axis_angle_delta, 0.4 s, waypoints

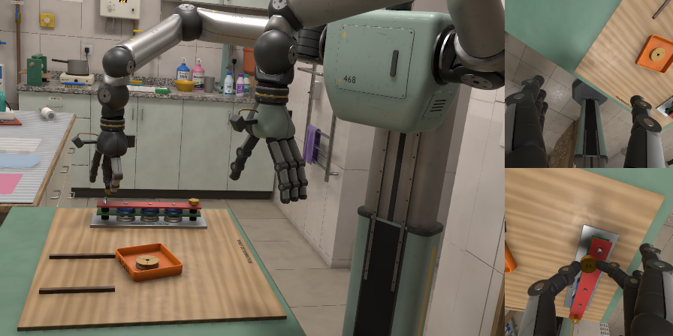R 539 -465 115, 0 0 -100, -23 -97 0, 21, tips 0 -21 144, 23 81 144, 0 18 146, -23 78 145. L 541 62 263, 0 0 -100, 0 -100 0, 126, tips 0 76 145, 23 -74 147, 0 -74 147, -23 -74 147. Base. Camera 1247 708 527, -70 -67 -24, -71 70 9

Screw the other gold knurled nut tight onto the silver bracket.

right position: 0.4 -2.2 -1.0; rotation: -0.03 -0.03 1.00 6.0; gripper: 0.7; thumb: 0.0 1.0 -0.3; index: 0.0 0.0 0.0; middle: 0.0 -1.5 -0.5; ring: 0.0 0.0 0.0
left position: 0.0 0.1 0.0
base: 0.0 0.0 0.0
